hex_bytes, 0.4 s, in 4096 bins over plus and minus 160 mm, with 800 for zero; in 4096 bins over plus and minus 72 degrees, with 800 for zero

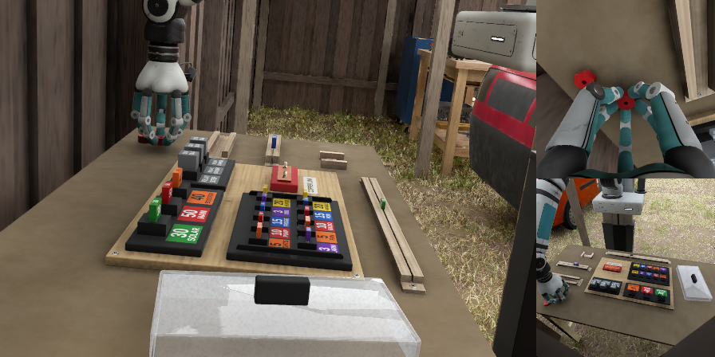R -192 266 1229, 0 100 0, 15 0 -99, 24, tips 0 -19 146, 19 -6 146, 12 17 147, -12 16 146, -18 -6 146. Base. Camera 1153, 2 26 96, 100 -8 0

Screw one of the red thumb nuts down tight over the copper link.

88687F53E80180178EF19800800800800800800800800800800800800800800800800800800
